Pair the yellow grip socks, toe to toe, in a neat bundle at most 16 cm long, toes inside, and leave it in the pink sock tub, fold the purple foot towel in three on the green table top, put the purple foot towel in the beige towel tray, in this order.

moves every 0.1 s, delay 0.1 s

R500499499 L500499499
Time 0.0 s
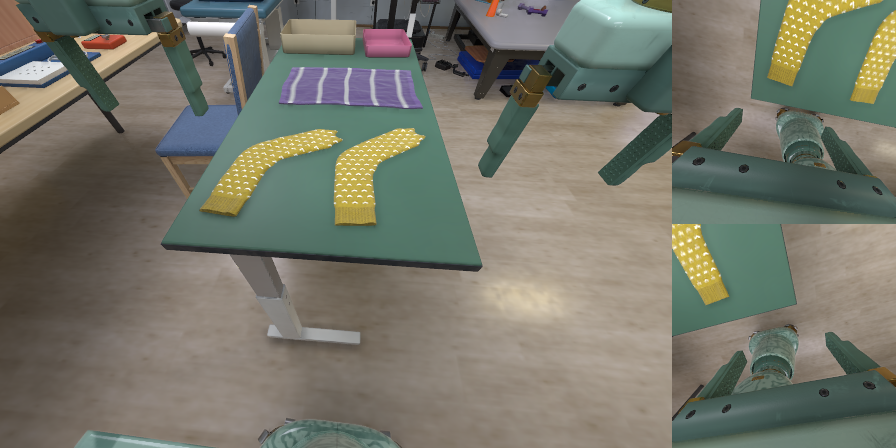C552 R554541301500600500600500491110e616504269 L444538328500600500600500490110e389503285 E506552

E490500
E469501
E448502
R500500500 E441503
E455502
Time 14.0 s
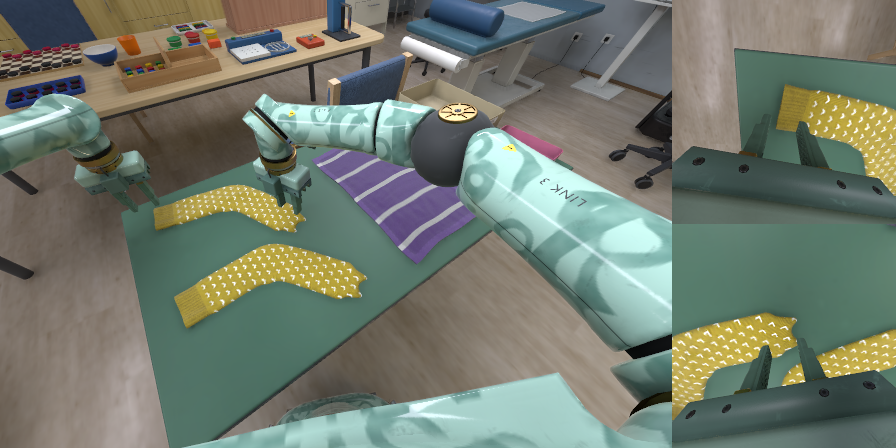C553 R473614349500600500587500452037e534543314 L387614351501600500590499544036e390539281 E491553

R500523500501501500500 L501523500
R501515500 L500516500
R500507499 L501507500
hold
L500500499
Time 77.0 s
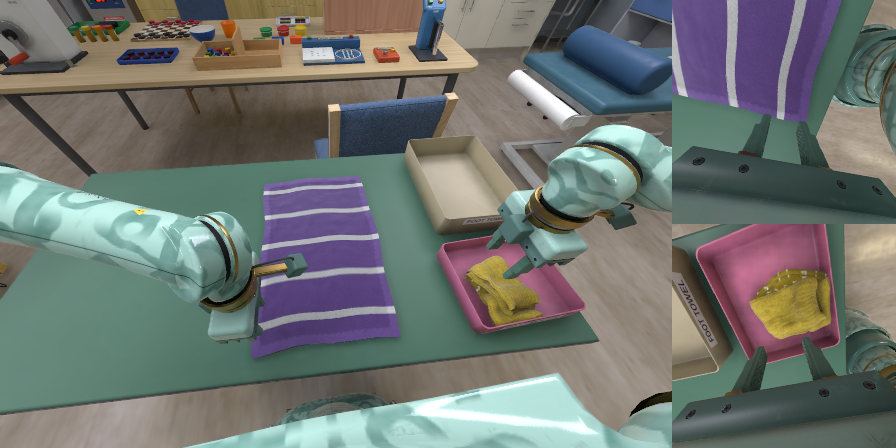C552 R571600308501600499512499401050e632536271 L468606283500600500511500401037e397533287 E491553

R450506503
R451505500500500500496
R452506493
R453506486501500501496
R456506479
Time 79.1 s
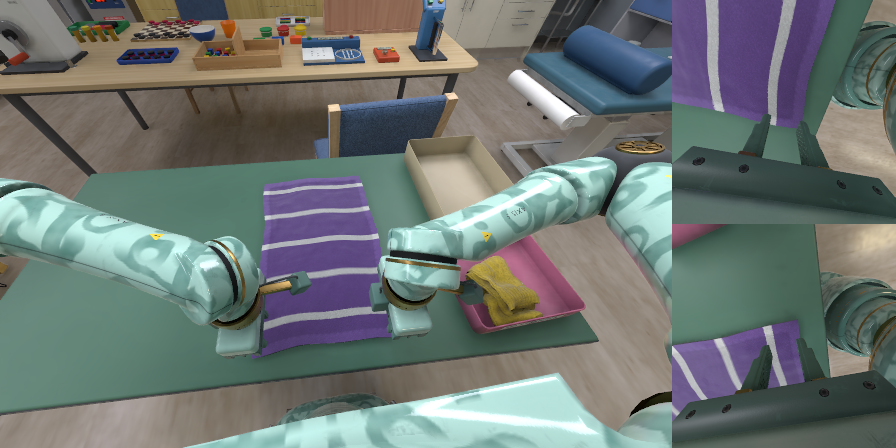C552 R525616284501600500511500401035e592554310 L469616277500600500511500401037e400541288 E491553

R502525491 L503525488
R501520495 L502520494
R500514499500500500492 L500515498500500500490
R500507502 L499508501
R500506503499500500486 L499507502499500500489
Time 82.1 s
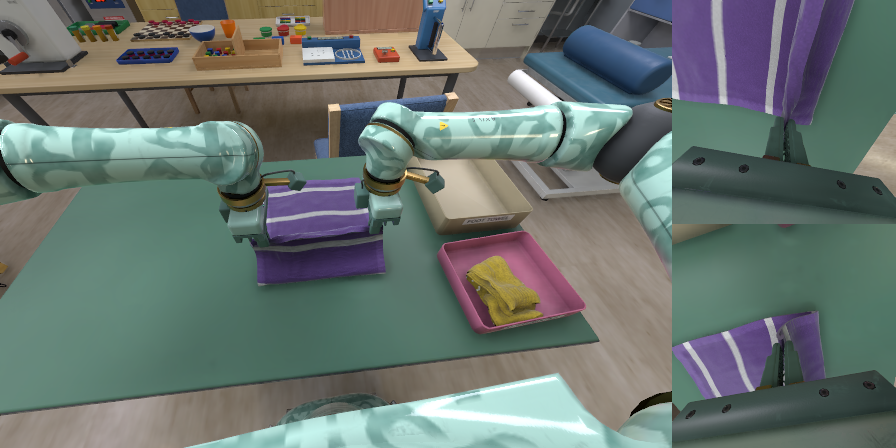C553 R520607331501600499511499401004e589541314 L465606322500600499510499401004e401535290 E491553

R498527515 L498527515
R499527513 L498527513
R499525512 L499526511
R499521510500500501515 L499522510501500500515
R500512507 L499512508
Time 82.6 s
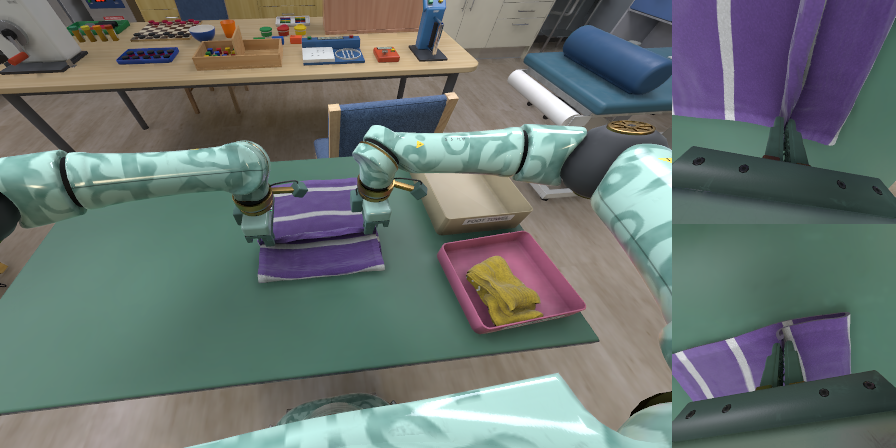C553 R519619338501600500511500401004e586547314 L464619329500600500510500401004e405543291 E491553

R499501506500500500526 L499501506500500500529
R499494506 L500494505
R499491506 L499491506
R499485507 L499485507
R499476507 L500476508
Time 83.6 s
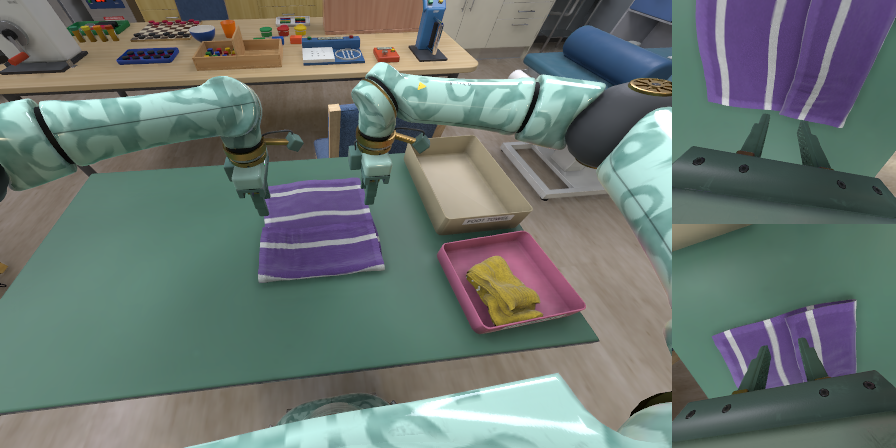C552 R518598351501600499511499401040e581536317 L463598343500600500510500401039e409534294 E491553

R496461539 L495460539501500500497
R496462539501500500500 L495462538
R496463537 L495463537
R497469531 L497469531
R498476524 L498475525
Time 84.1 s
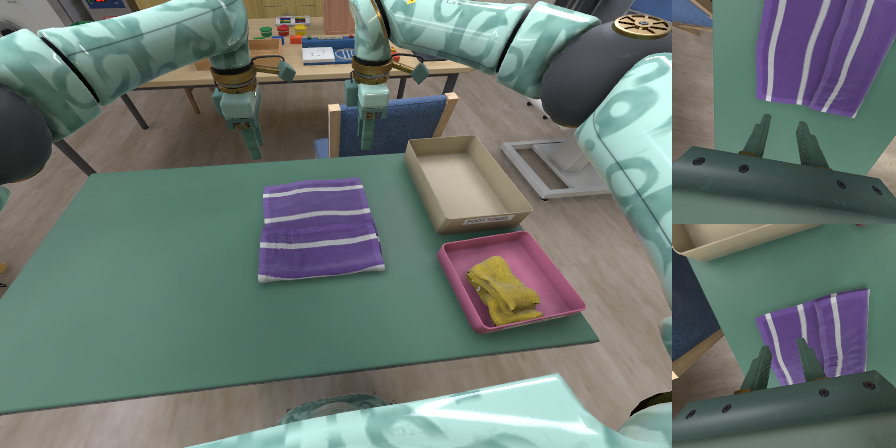C553 R516578372501600499511499401037e566524319 L460578363500600499510499401036e424526298 E491553

R499487513501500500500 L498487513
hold
hold
L500500500
hold
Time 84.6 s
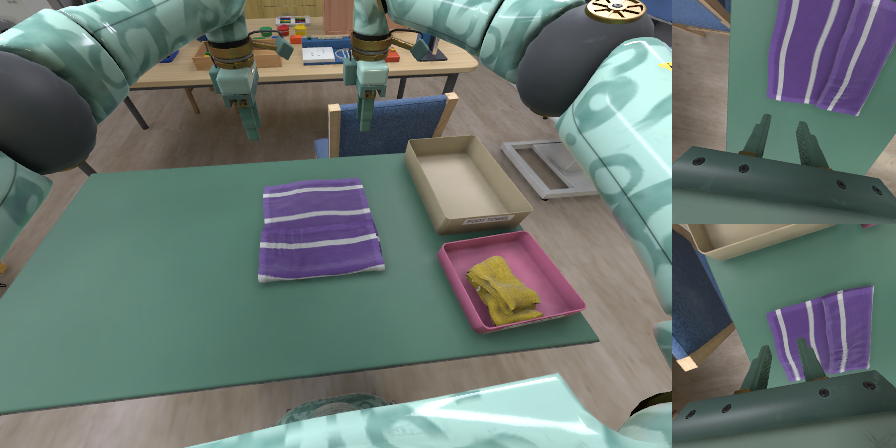C553 R515573377501600500511500401037e558521318 L460573368500600500510500401036e436524300 E491553

hold
hold
R500505500e500505501 L500505500e499507502
R500512501e502510503 L500513500499500500500e495519504
R500520501499500500500e505515506 L500521500e490530507
R500526501e508519507 L500526501e486535508
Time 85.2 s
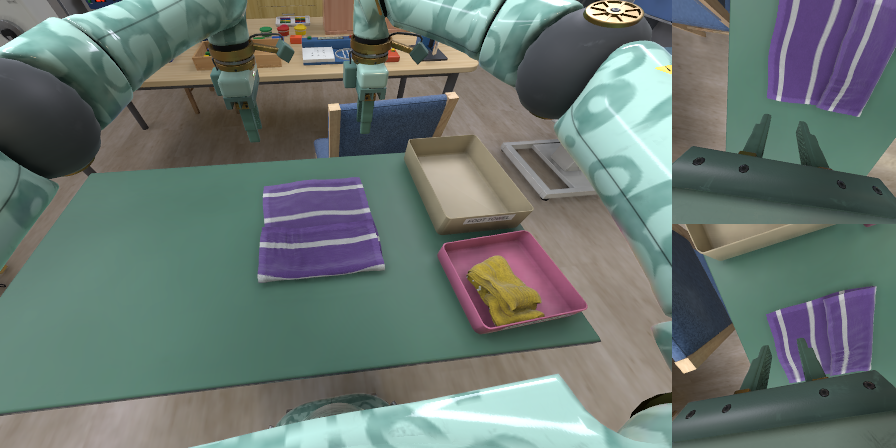C552 R515574376501600500511500401037e558521319 L460574368500600500510500401036e435526300 E491553

R500528500e509521508 L500529501e486536508
R500526499e509521508 L500528499e488534507
R500520499e507517507 L500521499e489527506
R500517499e507515506 L500517499e490522506
R500517499e507515506 L500517499e491521506
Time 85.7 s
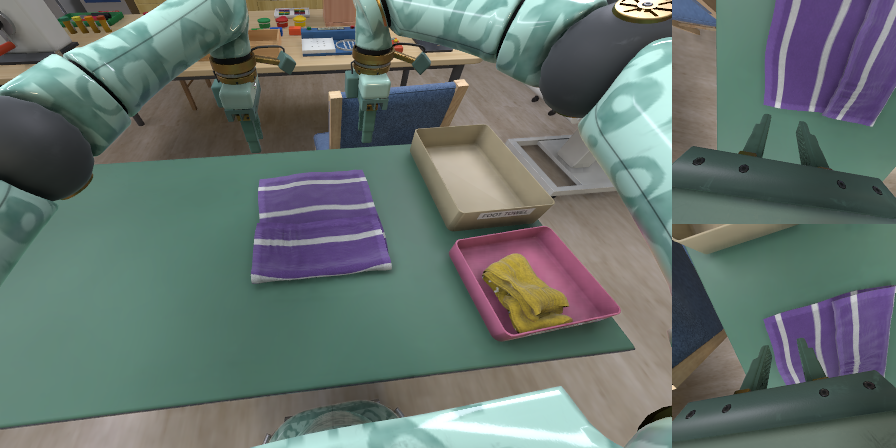C553 R516577371501600499511499401037e563520317 L461577362500600500510500401036e429532298 E491553

R500517499e506515506 L501517499e491521506
R500517499e506515506 L500516499e491520506
R500514499e506514506 L500514499e491518506
R500515499e507514506 L500515499e491518506
R501516499e507515506 L500517499e490519507
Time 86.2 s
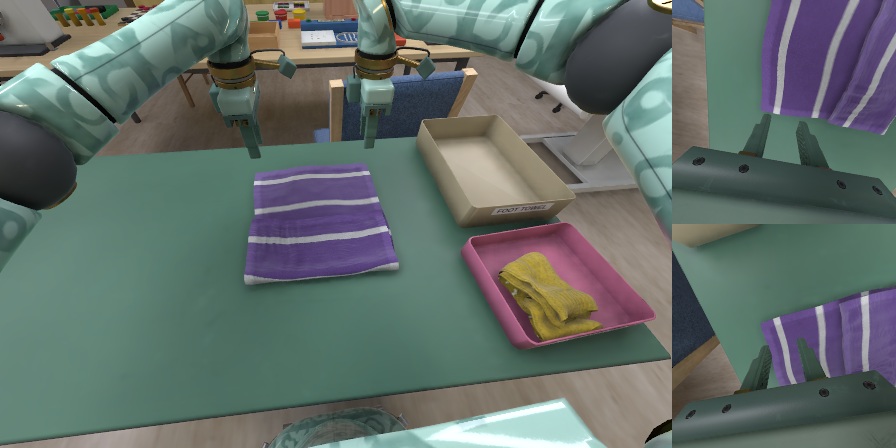C552 R517576366501600499511499401037e568519315 L461575357500600500510500401036e424534296 E491553

R500514499e507514506 L501514499e490517507
R500506498e506509505 L500507498e491510505
R501500498501500500500e505502501 L500500498
R500497498
hold
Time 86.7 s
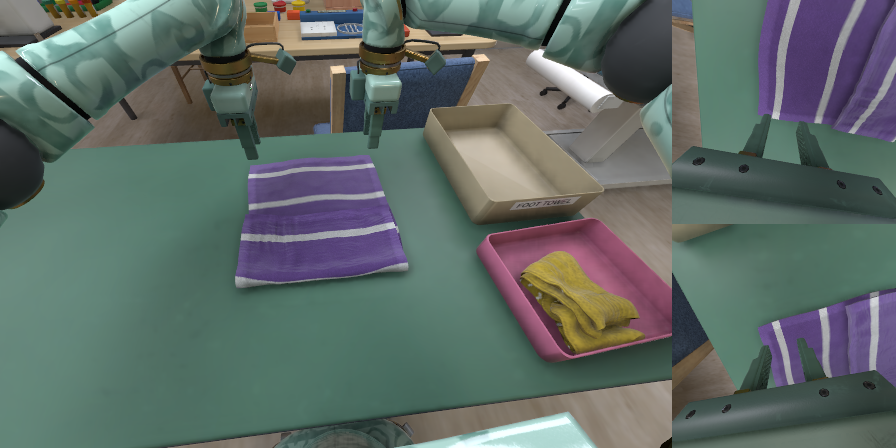C553 R518572361501600500511500401037e572514312 L462572352500600500510500401036e421530294 E491553

L500501499500500500500
L500501500
R500503501 L500503501
R498510505 L499511505
R496520511 L497521511
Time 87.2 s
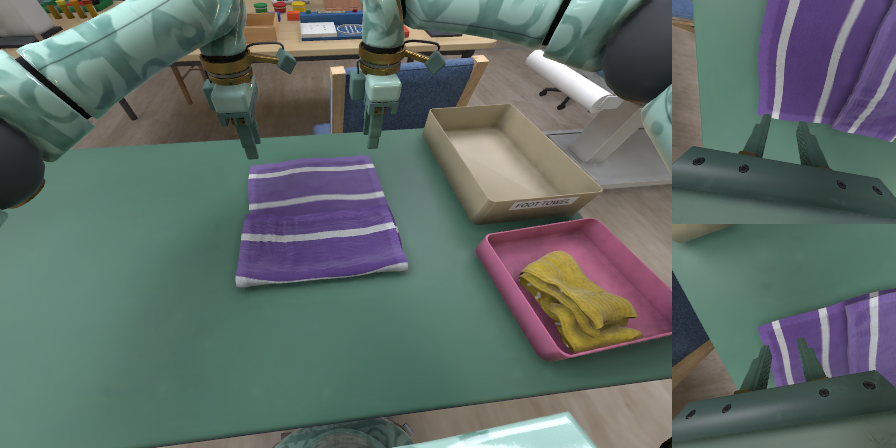C552 R518573362501600500511500401037e571516313 L462573353500600500510500401036e422531294 E491553

R493529517 L495529517
R493532518500501501500 L495531518
R494530515 L496530515501500500500
R496526510 L497526510
R498520505 L498520505
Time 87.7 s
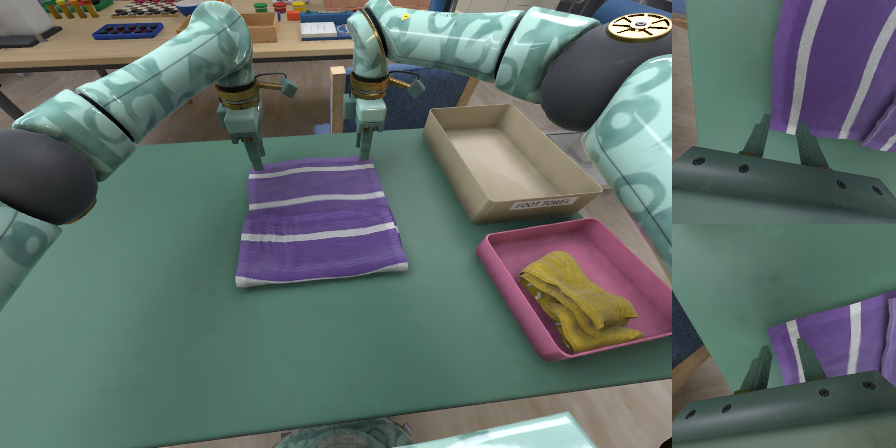C553 R515587369500600499510499401037e563524315 L460587360500600499510499401036e428538295 E491553

R499513501501500500490 L500513501501500500491
R500505497 L501506498
R501503496500500500490 L500503496500500500490
R501503496 L500503495
R501503496500500500492 L500503495500500500491
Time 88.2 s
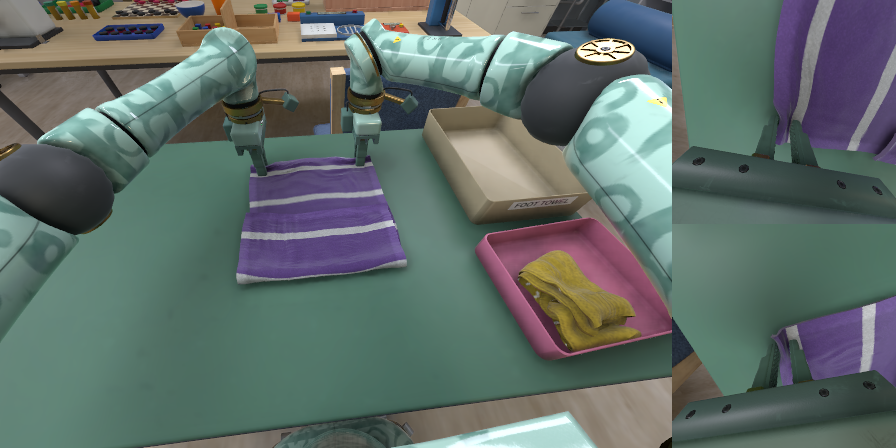C552 R514593369500600500510500401017e562528316 L460592361501600500510500401018e428542296 E491553

R501503494 L500503495
R501503495500500500495 L500503496500500501495
R501503495 L500503495
R501503495 L500503495
hold
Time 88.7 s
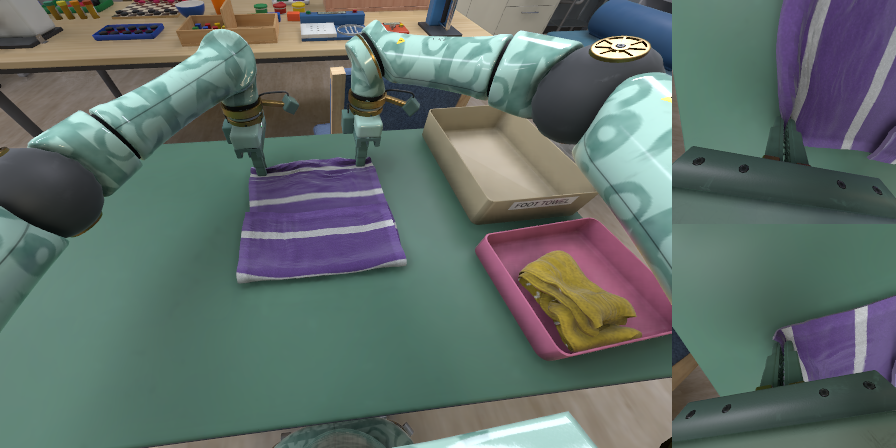C552 R514593367499600500510500401004e564527316 L460592359500600501510501401004e426542295 E491553

hold
hold
R502493493 L501493493
R503483487 L502483487
R503471482 L503472482
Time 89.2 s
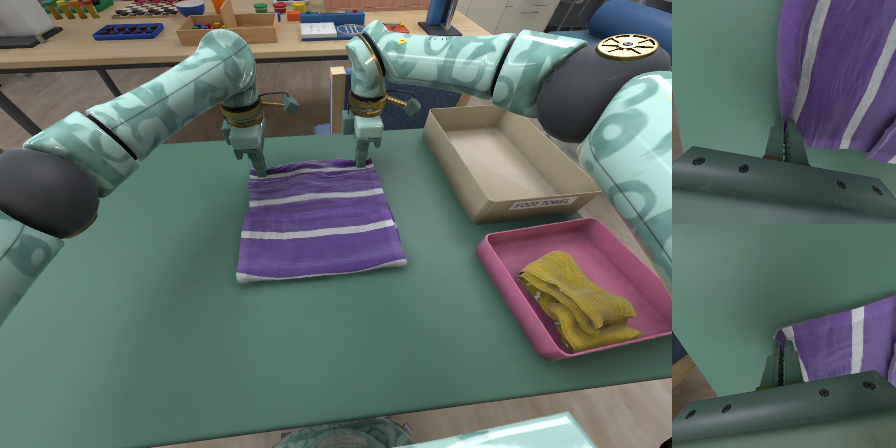C553 R515591365500600500510500401004e568524315 L461590356500600500510500401004e422541294 E491553

R504465478 L504466478
R505465475 L504465476
R505468473 L504467473499500499500
R505473468499500499500 L505472469
R506479463 L506479464
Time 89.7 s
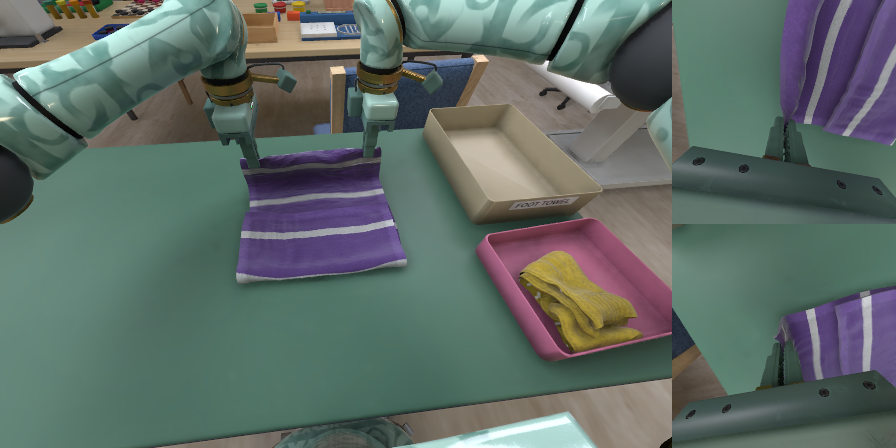C553 R517575354499600500510501401004e576515312 L462575346500600501510501401004e414533292 E491553

R507487458 L506487459
R508494455 L507494456
R508498454 L507498455
R508501454 L507500456
R507505456 L506505458
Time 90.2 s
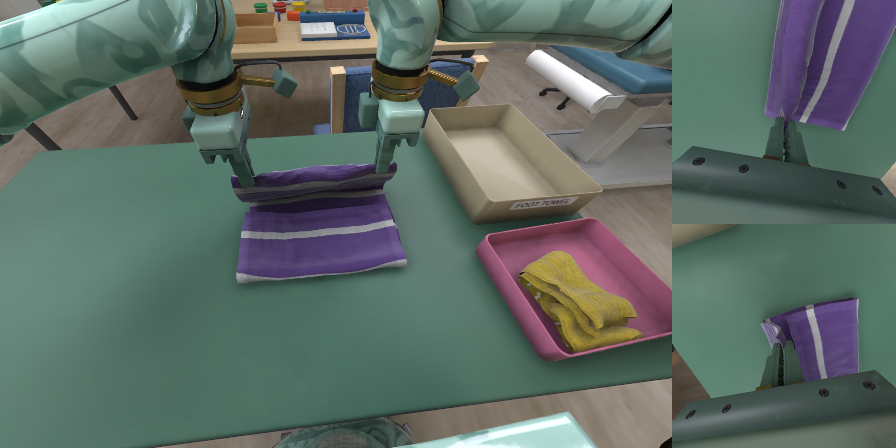C553 R520569333500600500510500401004e588511307 L465569325500600501510501401004e404526287 E491553

R506510460 L506510461
R505517466 L505517467
R504523473 L504523474
R503527479 L503526479
R502528483 L502527483
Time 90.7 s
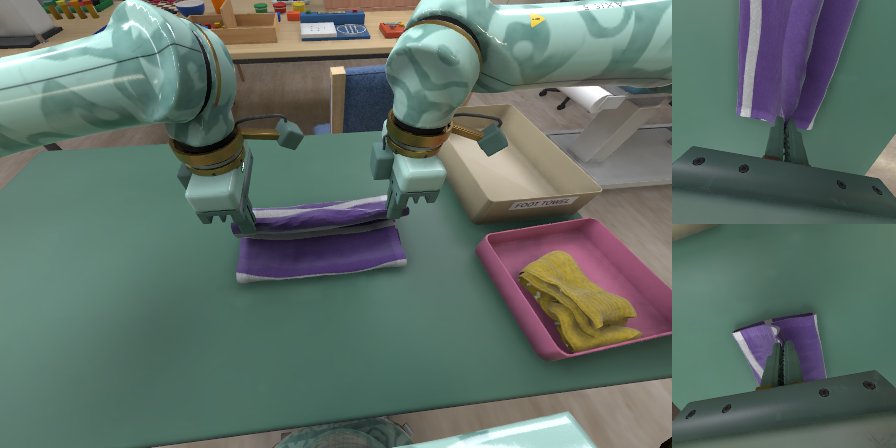C552 R523576314500600500510500401004e595515306 L468576307500600500510500401004e399528284 E491553

R502526485 L501526485e498521499
R501521487500500500515 L501522487500500500514e499519499
R501511491 L501511490
R501501493500500500522 L501501493500500500522
R501496494 L501495495
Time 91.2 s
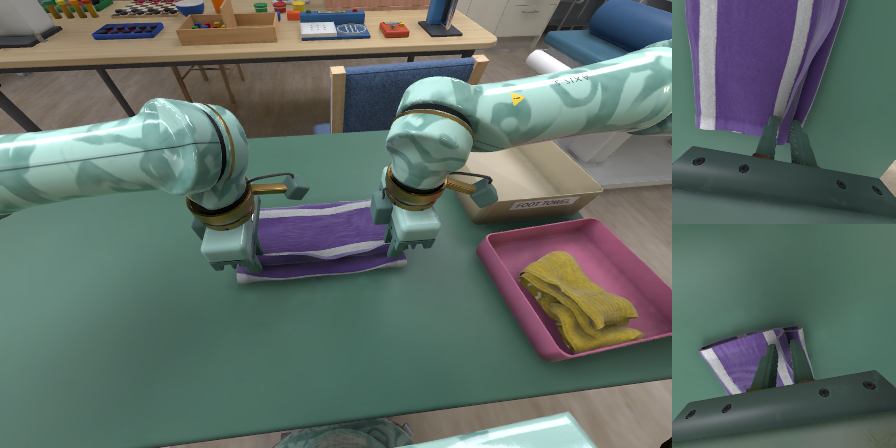C553 R524587306500600500510500401019e596521307 L469587299500600500510500401018e398536283 E491553

R501493495 L501493495
R500487499 L500487499
R499481504500500500503 L499481504
R499476508500504500500 L497475508
R498474511500509500500 L495472508
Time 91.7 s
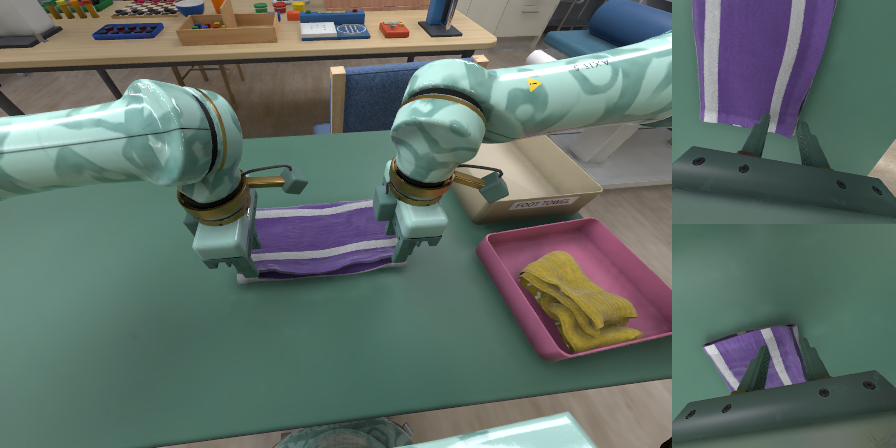C552 R524582306500600500510500400042e596519306 L469582299500600500510500401038e398532283 E491553

R498480509500514500500 L492476506
R498488506500517500505 L491483503
R499493505500518500500 L491488502
R499495505500519500500 L490490501
R499496504500519500500 L490492500
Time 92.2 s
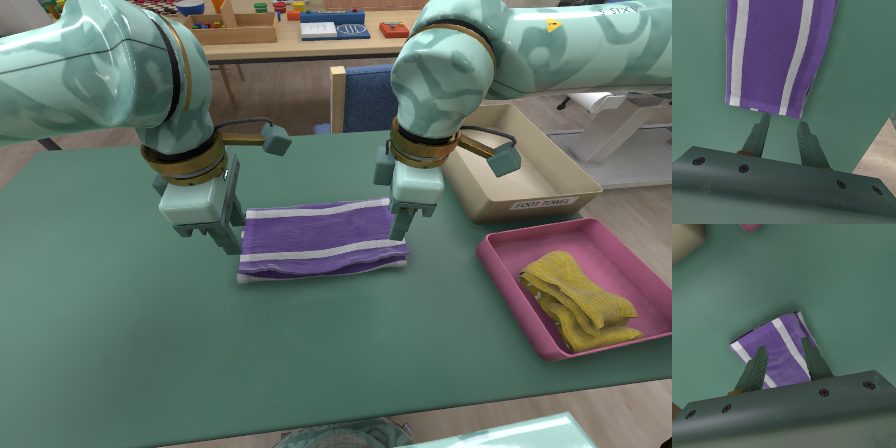C553 R523573311500600500481499402047e595515305 L464571302500600500510500401038e394523280 E491553

R499498503500518500504 L491493499
R499499503500518500500 L491494499
R499499502500518500500 L491494499
R499499502500518500500 L491494499
R498499503500518500505 L491494499
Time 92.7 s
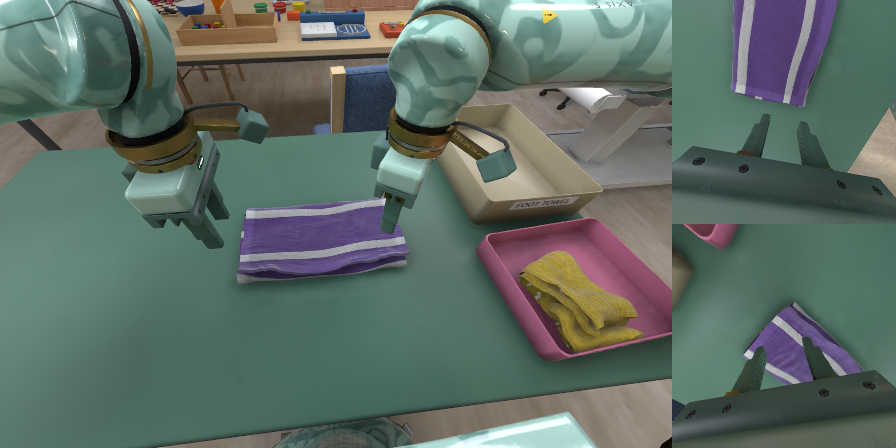C553 R523572312500600499449499414051e595516306 L459567302500600500510500401038e391522277 E491553

R499499503500518500500 L491494500
R499499503500518499500 L490495500
R499499502500518499500 L491495499
R499499502500518500504 L491494499
R499499503500518500500 L491494499
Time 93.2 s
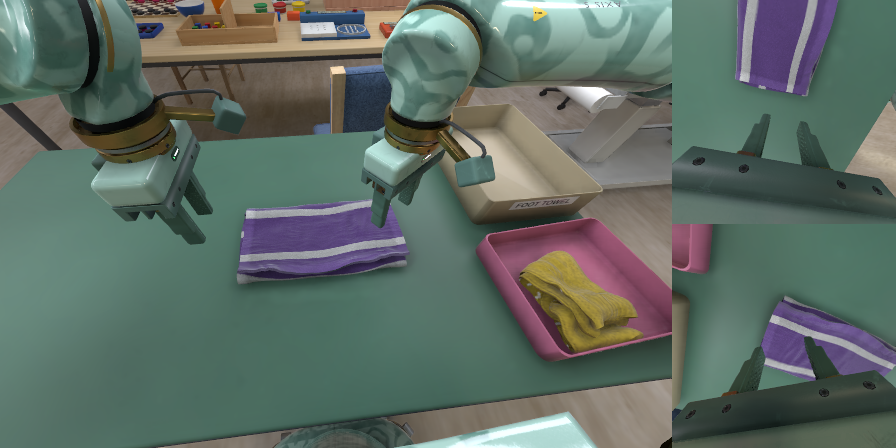C553 R522572314500600499426500433056e594517307 L455565302500600500510500401038e388521274 E491553

R499499503500519500503 L491494499e493502494
R499499502500518500500 L490495499
R499499503501518500500 L491495499
R499499503501518500500 L491494499
R499499502500517500504 L491494499
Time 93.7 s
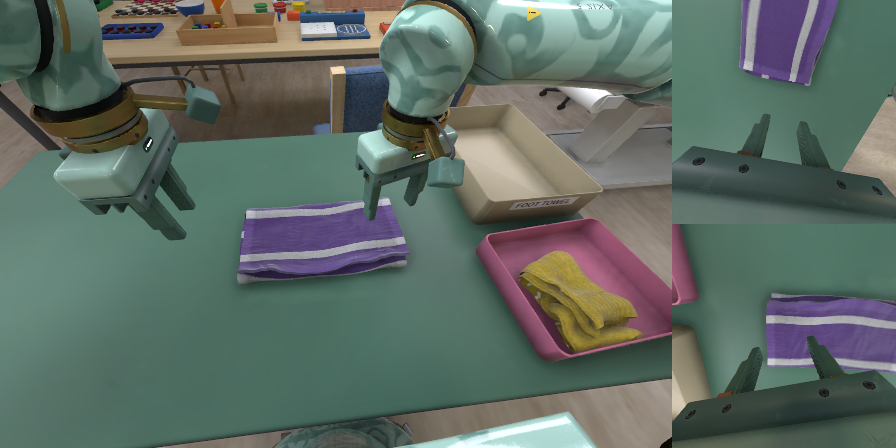C553 R521572316500600500407500462063e593519307 L450562302500600500510500401038e385520271 E491553

R499499502500516500500 L492495499
R499499502500514500500 L493496499
R499499501500508500500
hold
hold
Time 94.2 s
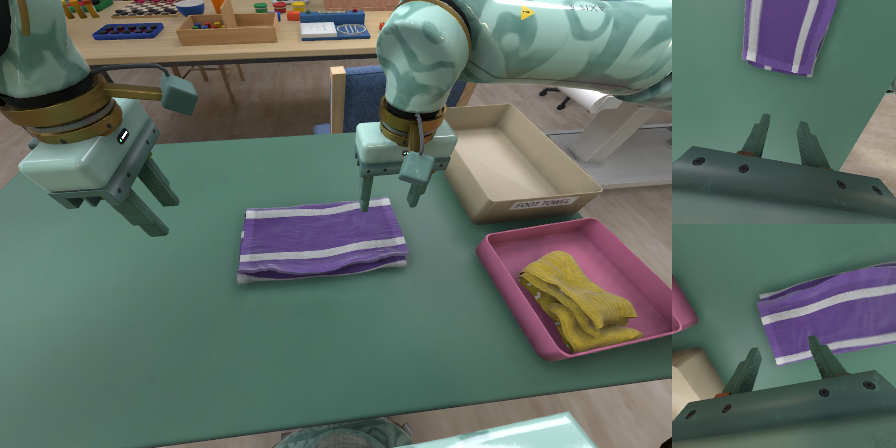C553 R521572317500600500401500487067e592520308 L446560301500600500510500401038e383520268 E491553

hold
R501508500500500501500
R502518501500499503500
R503528502499499504500 L500499500
R504532504499499504500
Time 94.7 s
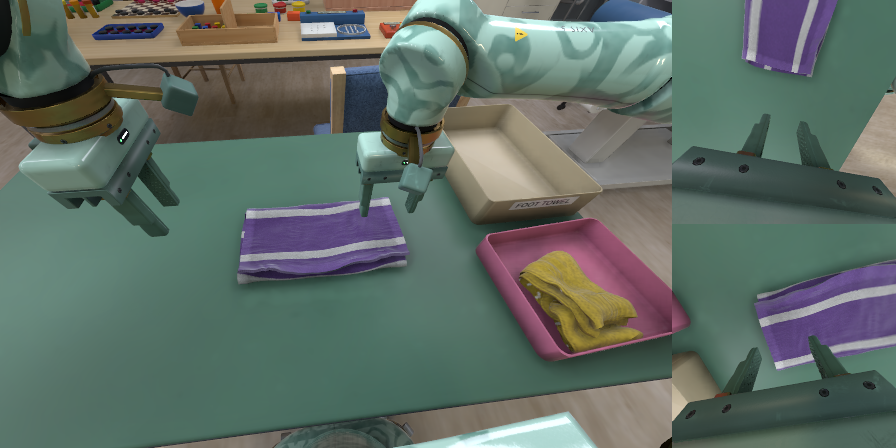C553 R521579318497600499401497487067e595525308 L446560302500600500510500401038e383519268 E491553

R503531503500499504500
R502526502500500503500
R501520500500500502500
R500514500500500501487
R497508499
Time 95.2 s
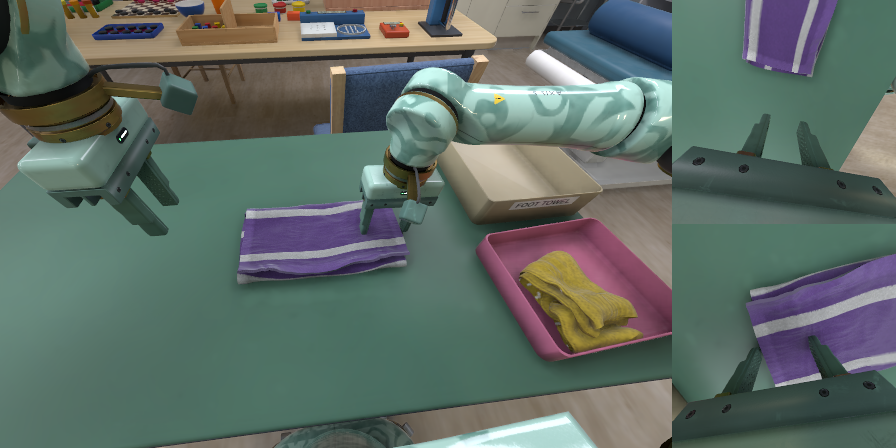C552 R522592319492600498401492486067e598533307 L446560302500600500510500401038e383519268 E491553

R495504499500500500475
R493503499500500499500
R493503498500500499471 L500500500
R493504498
R493504498500500499490
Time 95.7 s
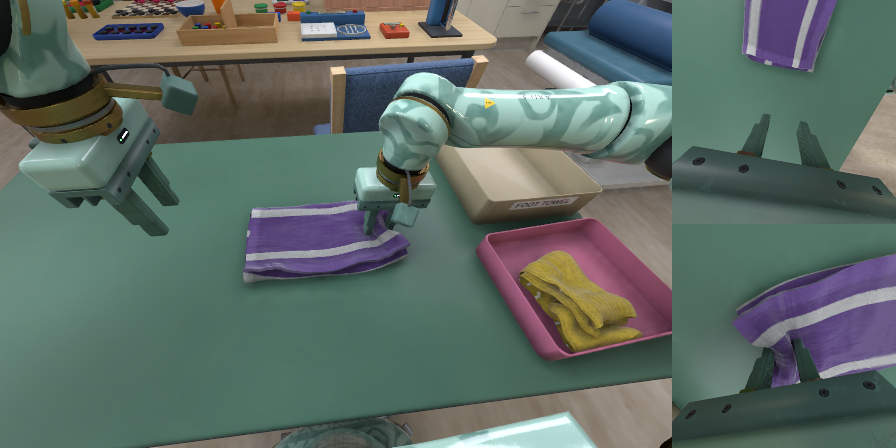C552 R519591319491600499401491486029e596534308 L446560302500600500510500401038e383520269 E491553

R492504498500500498490
R493505498500500498496
hold
hold
hold
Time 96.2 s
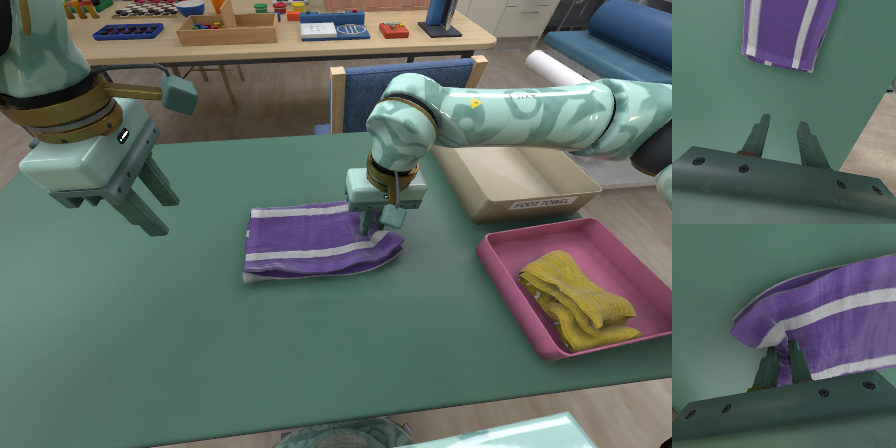C552 R516591318492600499401492486017e592533309 L446560302500600500510500401038e383520269 E491553

R498502499500500497492
R498498499500500495492
R496493499500499494494
R495487498501497495495
R493480497501494497495
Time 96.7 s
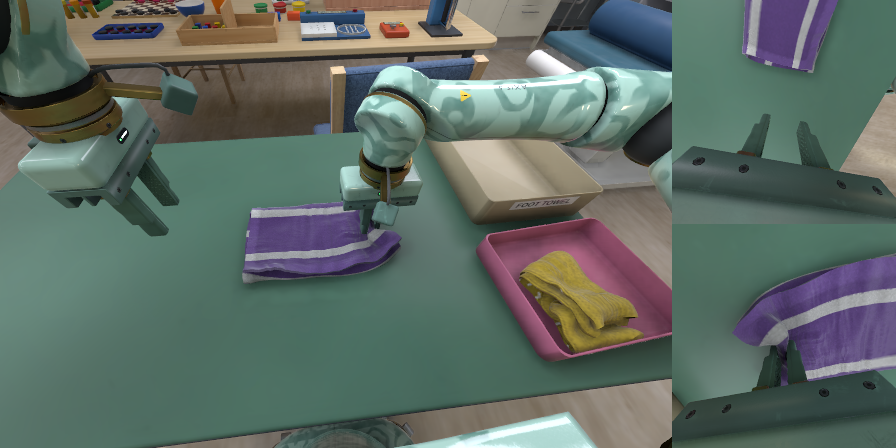C553 R515588318499600500401498484010e588530311 L446560301500600500510500401038e383519268 E491553

R490472497500492498495
R488465497500490499495
R486461497500488499500
R487458498500486500500
R489455499500485500500
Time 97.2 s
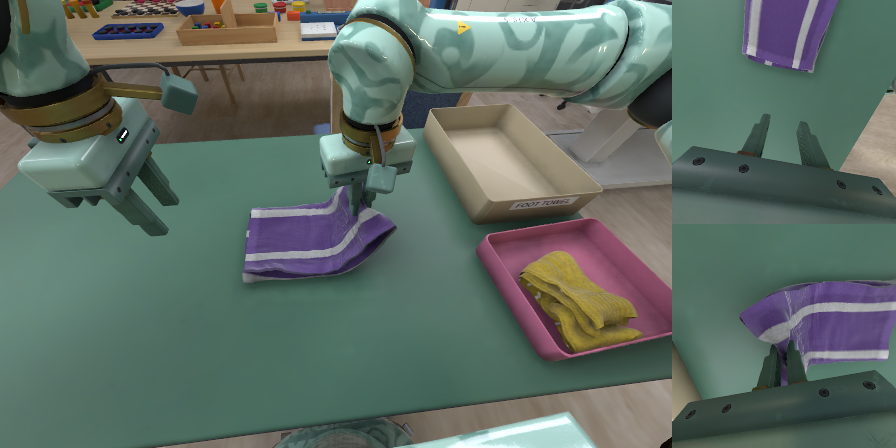C553 R509572317500600500405500469009e582520312 L446560302500600500510500401038e383519268 E491553

R493453500500484500500
R497450501500482500500
R502449503500481500500
R506449504500480500500
R509450505500480500500
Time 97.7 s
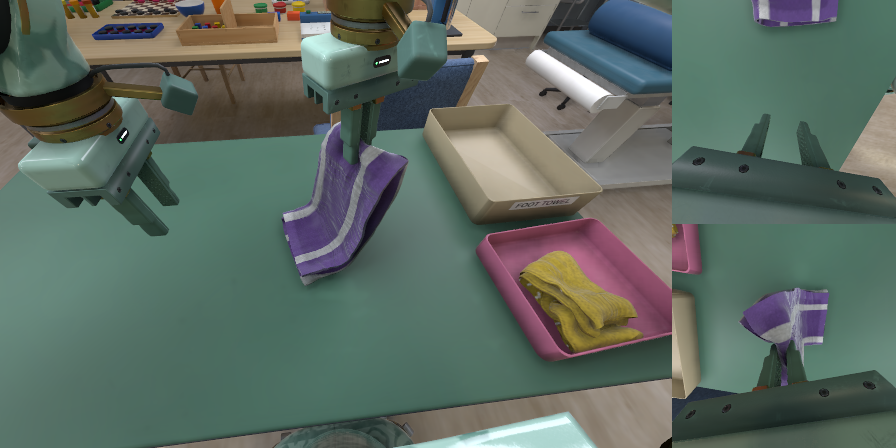C553 R507546318500600500418500442009e578504308 L446560302500600500510500401038e383519268 E491553

R510450506500480500500
R512453506500481500500
R517455506501480500500
R524462507501480500500
R532468509500480500500
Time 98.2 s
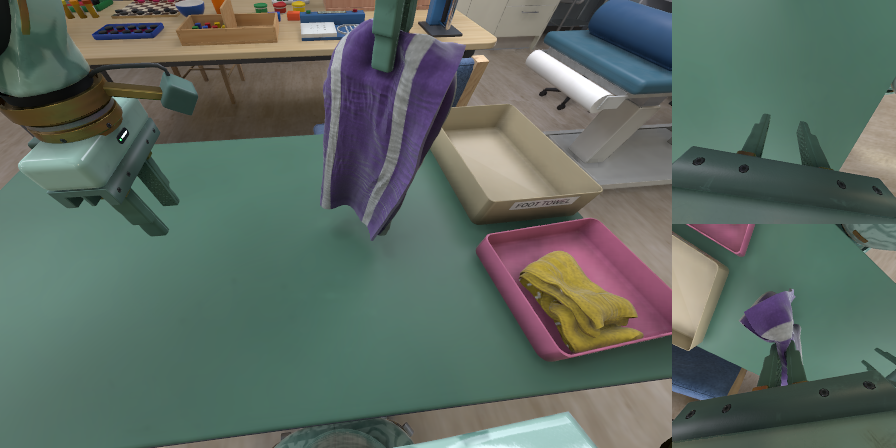C552 R516520323500600500445500417009e580486297 L446560302500600500510500401038e383519268 E491553

R541479510500481500500
R548488510500482500500
R551496510500484499500
R552500510501485499500
R552503509501486499500
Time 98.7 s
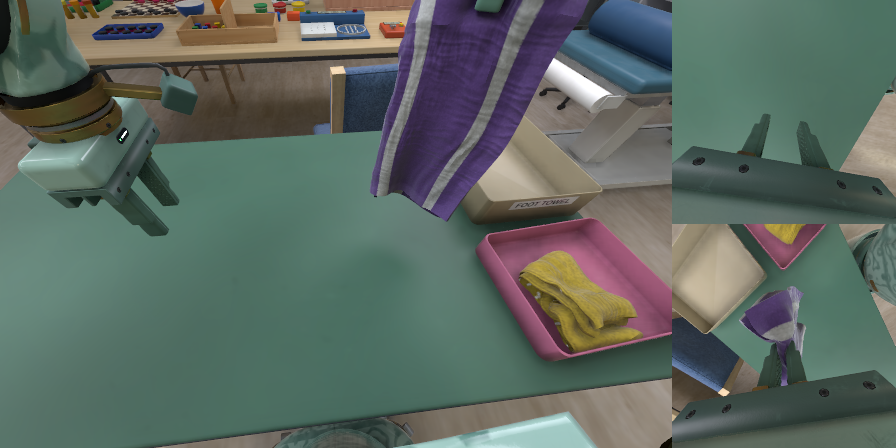C553 R541514328500600500471499404009e595484288 L446560302500600500510500401038e383519268 E491553

R553504510500486499500
R553504510500486499500
R552504510500486500500
R550503509501486500500e521510489
R549503509501487499500e518510491
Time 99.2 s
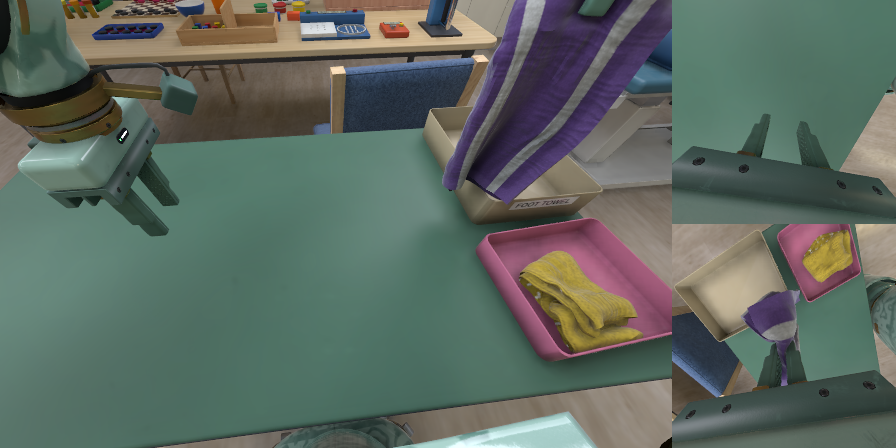C553 R566516333499600499491499400009e607487281 L446560302500600500510500401038e383519268 E491553

R543503508500489499500e513509494
R536502507500490499500e509506495
R530502506500491499500
R524501505501492499500
R513500502
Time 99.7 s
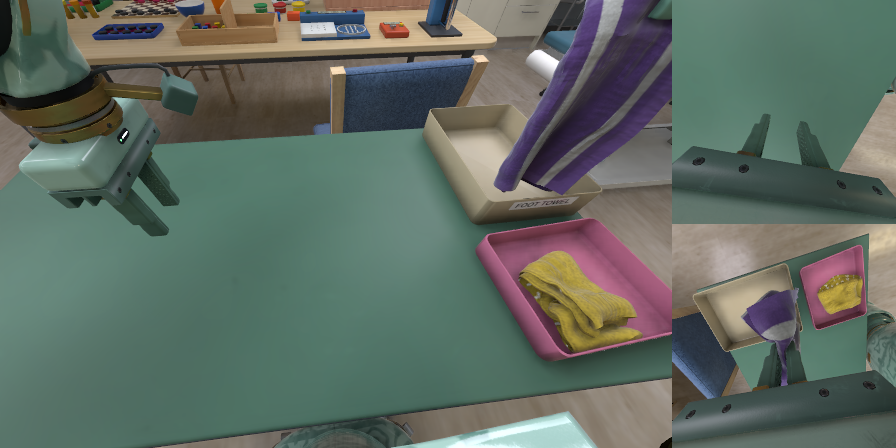C553 R587518337500600500509500400009e614492277 L446560302500600500510500401038e383520268 E491553

hold
hold
R500500499500498500500
hold
hold
